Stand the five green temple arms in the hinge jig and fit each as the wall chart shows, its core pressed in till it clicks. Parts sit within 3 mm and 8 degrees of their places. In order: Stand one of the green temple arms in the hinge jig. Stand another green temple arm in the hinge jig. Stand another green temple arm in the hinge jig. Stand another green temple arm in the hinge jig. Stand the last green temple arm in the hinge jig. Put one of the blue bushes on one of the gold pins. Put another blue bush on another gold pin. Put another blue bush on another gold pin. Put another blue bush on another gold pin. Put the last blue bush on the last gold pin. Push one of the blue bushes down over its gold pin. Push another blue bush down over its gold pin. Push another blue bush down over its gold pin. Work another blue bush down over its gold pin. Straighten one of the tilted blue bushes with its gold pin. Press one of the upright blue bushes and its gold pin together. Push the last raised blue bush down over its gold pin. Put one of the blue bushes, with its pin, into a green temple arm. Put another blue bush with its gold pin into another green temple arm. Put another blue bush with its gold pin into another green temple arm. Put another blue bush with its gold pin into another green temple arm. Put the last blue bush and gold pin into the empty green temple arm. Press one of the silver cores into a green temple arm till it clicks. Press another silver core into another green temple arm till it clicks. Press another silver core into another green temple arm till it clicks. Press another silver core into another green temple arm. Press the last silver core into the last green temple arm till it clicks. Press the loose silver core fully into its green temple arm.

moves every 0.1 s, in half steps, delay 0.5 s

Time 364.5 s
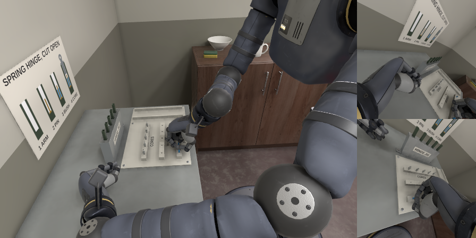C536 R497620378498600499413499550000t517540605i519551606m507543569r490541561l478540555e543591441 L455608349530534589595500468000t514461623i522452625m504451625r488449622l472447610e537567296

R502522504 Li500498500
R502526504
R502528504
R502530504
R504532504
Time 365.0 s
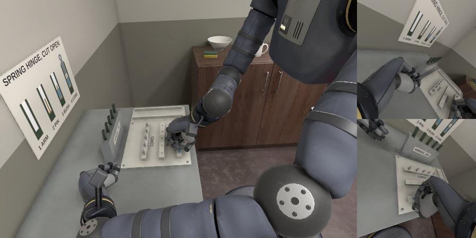C536 R497620378498600499413499550000t517539605i519551606m507543569r490541561l478540555e543591441 L455608349530534589595500468000t514461623i522452625m504451625r488449622l472447610e537567296

R504532504
hold
R502532504
hold
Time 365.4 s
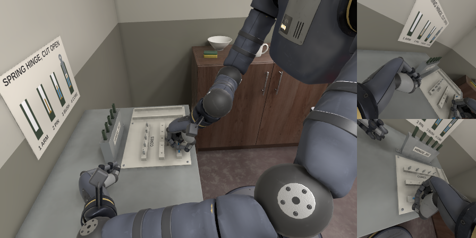C536 R497621378498600499414499550000t517539604i519551606m507543569r490541561l478540555e543591441 L455608349530534589595500468000t514461623i522452625m504451625r488449622l472447610e537567296

hold
R502528504
R502532504
R502534504
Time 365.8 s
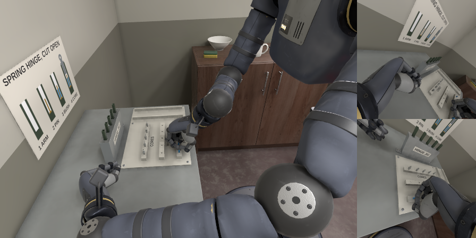C536 R497621378497600498414499550000t517539604i520551605m507543569r490541561l478540555e544591441 L455608349530534589595500468000t514461623i522452625m504451625r488449622l472447610e537567296

R502536504
hold
R502538504
hold
hold
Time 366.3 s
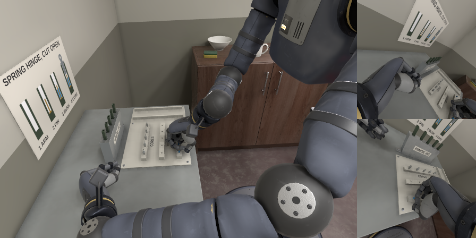C536 R497622378497600498414499550000t517539604i520551605m507543569r490541561l478540555e544591442 L455608349530535589595500468000t514461623i522452625m504451625r488449622l472447610e537567296

R502530502
R502522502
R502516502
R502510502
R500506500
R500502500i500498500
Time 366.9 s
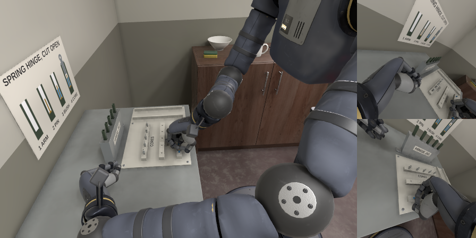C536 R497622378497600498414499550000t517539604i520551605m507543569r490541561l478540555e544591442 L455608349530535589595500468000t514461623i522452625m504451625r488449622l472447610e537567296

R500500500t500501499i500499499
R500496500t500499499i500501499
R500494500t500497499i500502499
R502492500t500496500i499504500
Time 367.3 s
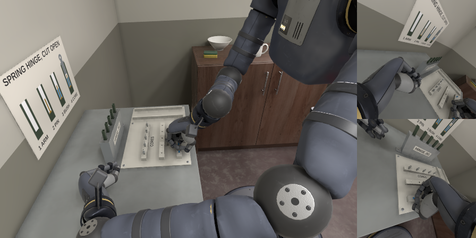C536 R497621378499600499413499550000t517539606i519551607m507543568r490541561l478540555e544591441 L455608349530534589595500468000t514461623i522452625m504451625r488449622l472447610e537567296

R502488500500496500500t500496501i499508501m500500502r500500502l500500502e490494505
R500482500500490500500l500499503
R500482500500482502500t500490501i498513501m500501503r500500502
R500482498500476504500t500490502i498511501m500500502r500500502l501499502
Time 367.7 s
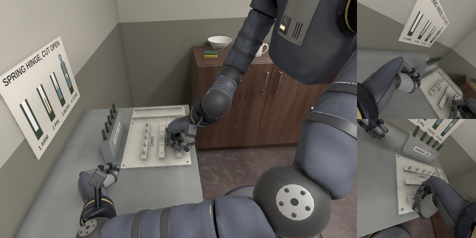C536 R497620378499600500413499550000t517537605i519552606m507543569r490541561l478540555e543591441 L455608349530534589595500468000t514461623i522452625m504451625r488449622l472447610e537567296

R502482498502470504500t500492501m500500502r500500502
R502482498502466506500t500497500m500500503r500500502l501500501
R500482498500466506500l500500501
R500484498500466504500
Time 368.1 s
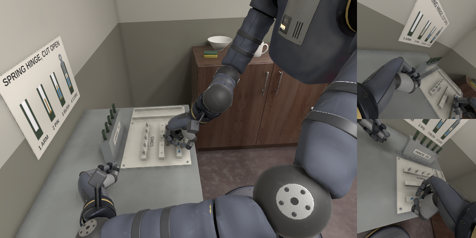C536 R497617378499600500410499543005t517532606i518562607m507543571r490541563l478539558e541590443 L455608349530534589595500468000t514461623i522452625m504451625r488449622l472447610e537567296

R500484498500468504500e478490531
R500484498500470504500r500499501e478488529
R500488498502476504500
R500492498500484502500
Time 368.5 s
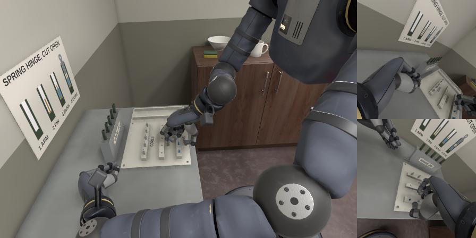C536 R497613378495600501402495520017t517525607i517569608m507543574r490541565l479539559e538589449 L455608349530534589595500468000t514461623i522452625m504451625r488449622l472447610e537567296

hold
R500498500500498500500
hold
hold
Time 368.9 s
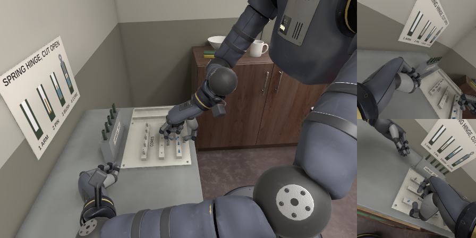C536 R497610377491600500400491498017t517525607i517569608m507544574r490540566l478539560e534587455 L455608349530534589595500468000t514461623i522452625m504451625r488449622l472447610e537567296

hold
Rt501498504i499504506
Rt501488513i498515514
Rt502475516i498527515 Li500497500
Rt501469511i500529508
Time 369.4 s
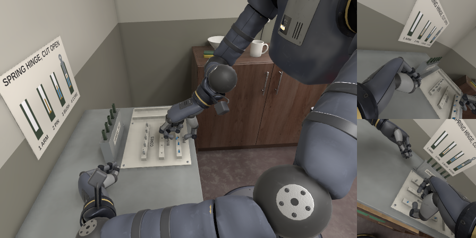C536 R497609377491600500401491494017t517525607i517569608m507544574r490540566l478539560e534586456 L455608349530534589595500468000t514461623i522452625m504451625r488449622l472447610e537567296

Rt498477503
Rt497488499i501507499
hold
hold
Rt499508501i499497501
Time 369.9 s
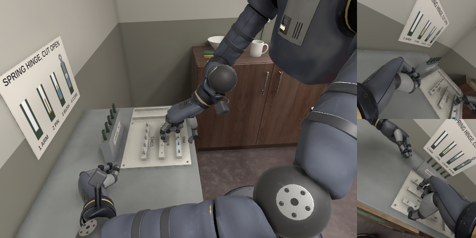C536 R497609377491600500401491494056t519500624i514599625m507544574r490540566l478539560e534586456 L455608349530534589595500468000t514461623i521452625m504451625r488449622l472447610e537567296

Rt500516501i500489501
Rt500515501i500488501
Rt500512500i500488500
Rt500513500i500488500
Rt500514500i500487500
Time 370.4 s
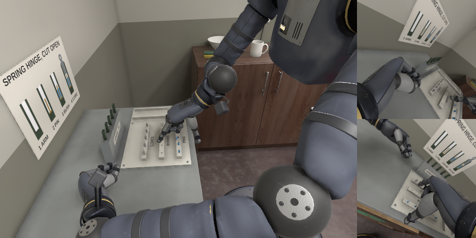C536 R497609377491600500401491494069t515490624i515605624m507544574r490540566l478539560e534586456 L455608349530534589595500468000t514461623i521452625m504451625r488449622l472447610e537567296

Rt500513500i500488500
Rt500510500i500488500
Rt500508500i500488500
Rt500509500i500488500
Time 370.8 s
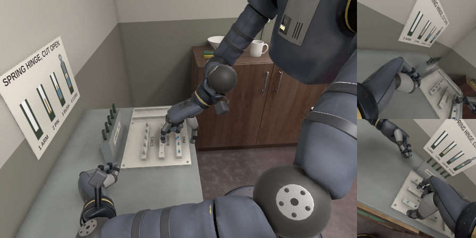C536 R497609377491600500401491494038t515511625i515585625m507544574r490540566l478539560e534586456 L455608349530534589595500468000t514461623i521452625m504451625r488449622l472447610e537567296

Rt500510500i501489500
Rt500509498i501490498m500500499r500500499l501500499
Rt500501500i500498500m499500500l501500500
Rt501507498i501493498m500500499
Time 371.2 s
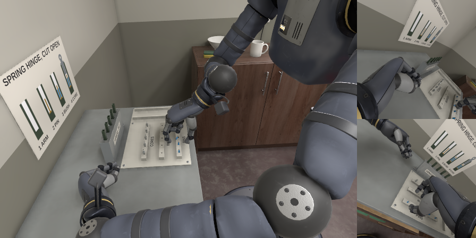C536 R497609377491600500401491494019t515523625i515571625m507544574r490540566l478539560e534586456 L455608349530534589595500468000t514461623i521452625m504451625r488449622l472447610e537567296

Rt502522492i504478491m500500497r500501498l500501498
Rt500502499i500498499m500500501r500501500l500500501
Rt501510496i501491496m500500499r500500499l500500499
R500502500t499493502i498509503m500500502r500500501l500500501
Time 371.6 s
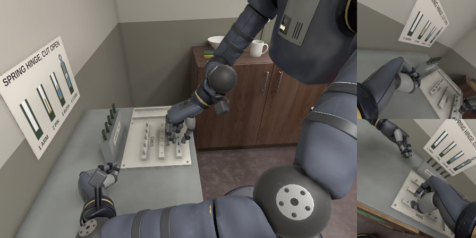C536 R497609377491600500401491494004t515532624i516560625m506544574r490540566l479539559e534586456 L455608349530534589595500468000t514461623i521451625m504451625r488449622l472447610e537567296

Rt499493503i498508503m500500501
R502502502r500500501
R502502502
R500502500
R500502500
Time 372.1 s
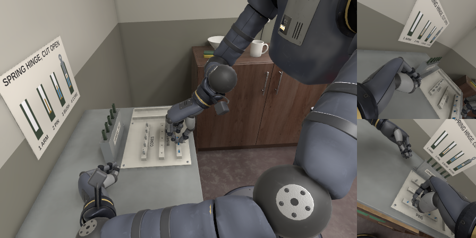C536 R497609377491600500401491494000t516541622i517552622m506544573r490540565l479539559e534586456 L455608349530534589595500468000t514461623i521451625m504451625r488449622l472447610e537567296

R500502500
R500502500
R500502500
R500502500
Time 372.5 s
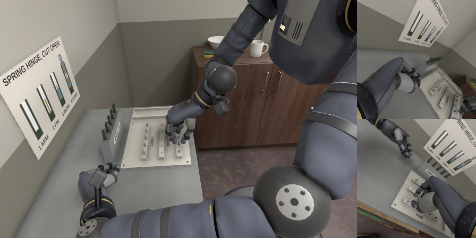C536 R497609377491600500401491494003t515533625i516560625m506544574r490540566l478539559e534586456 L455608349530534589595500468000t514461623i521451625m504451625r488449622l472447610e537567296

R500502500
R500502500
R500502500
R500502502
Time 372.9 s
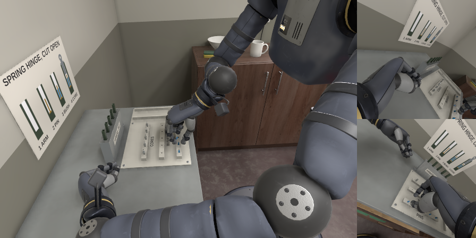C536 R497610377491600500401491494004t515533625i516560625m506544574r490540566l478539559e534586456 L455608349530534589595500468000t514461623i521451625m504451625r488449622l472447610e537567296

R502502502
R502502500
R500502500
R500502500
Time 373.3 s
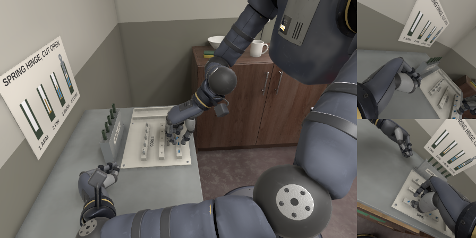C536 R497610377491600500401491494004t515533625i516560625m506544574r490540566l478539559e534587456 L455608349530534589595500468000t514461623i521451625m504451625r488449622l472447610e537567296

R500502500
R500502500
R500502500
R500502500
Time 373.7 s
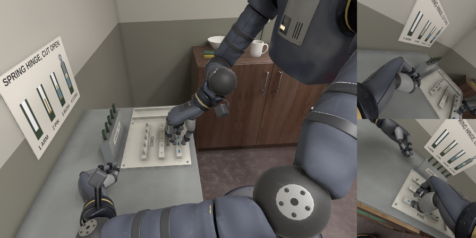C536 R497611377491600500401491495004t515533625i516560625m506544574r490540566l478539559e535587456 L455608349530534589595500468000t514461623i521451625m504451625r488449622l472447610e537567296

R500502500
R500502500
R500502500
hold
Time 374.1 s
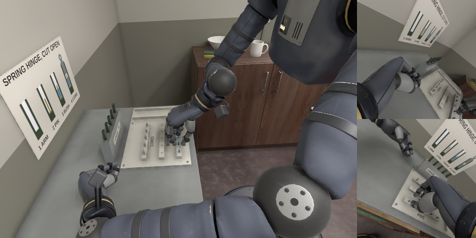C536 R497611377491600500401491495004t515533625i516560625m506544574r490540566l478539559e535587457 L455608349530534589595500468000t514461623i521451625m504451625r488449622l472447610e537567296

R502502500
hold
hold
hold
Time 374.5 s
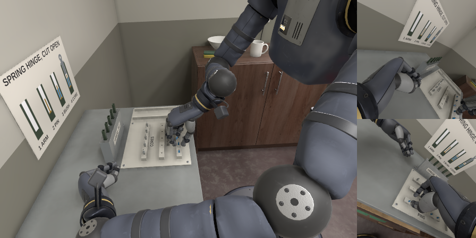C536 R497612377491600500401491495004t515533625i516560625m506544574r490540566l478539559e535587457 L455608349530534589595500468000t514461623i521451625m504451625r488449622l472447610e537567296

Li500498500
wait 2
R498504500
R498510502
R500516502
R500518502
R500518500
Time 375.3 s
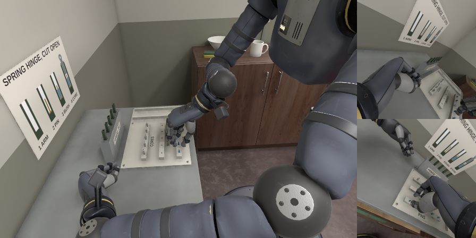C536 R497612377491600500401491494004t515533625i516560625m506544574r490540566l478539559e535587457 L455608349530534589595500468000t514461623i521451625m504451625r488449622l472447610e537567296

R500516500
R500512500
R498508500
hold
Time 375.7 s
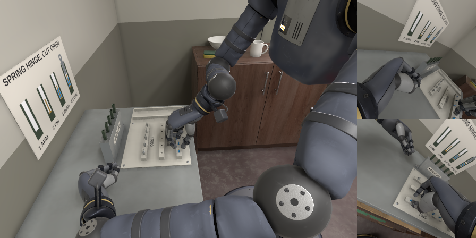C536 R497615377491600500401491494004t515533625i516560625m506544574r490540566l478539559e536587457 L455608349530534589595500468000t514461623i521451625m504451625r488449622l472447610e537567296

hold
hold
Li501498500
hold
